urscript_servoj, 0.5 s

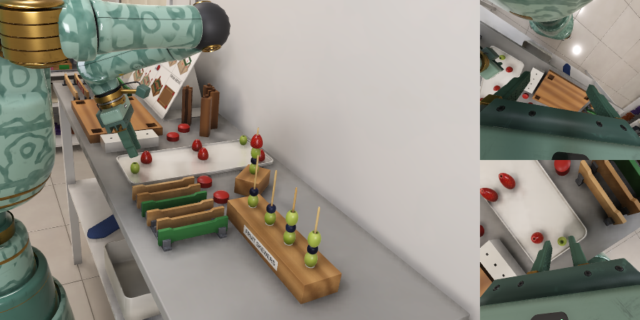R joints 98 18 -121 132 96 -105 17, 320 -124 71, 27 -26 -93, -70 -72 -1, 33. L joints 124 41 -92 143 147 -100 131, 255 138 282, 0 0 -100, 0 100 0, 110. Torso joints 363. Base. Camera -282 -969 548, 69 58 -43, 67 -74 8
servoj([1.7116, 0.3097, -2.1193, 2.3054, 1.6815, -1.8360, 0.2994]) # right
rq_move(178) # right
servoj([2.1612, 0.7203, -1.6054, 2.5034, 2.5642, -1.7486, 2.2884]) # left
rq_move(0) # left
set_torso([0.363])
set_base([0.000, 0.000, 0.0000])

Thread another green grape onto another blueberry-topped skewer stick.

servoj([1.6107, 0.3022, -2.1704, 2.2357, 1.5596, -1.8132, 0.2855]) # right
set_base([0.000, 0.000, 0.0002])
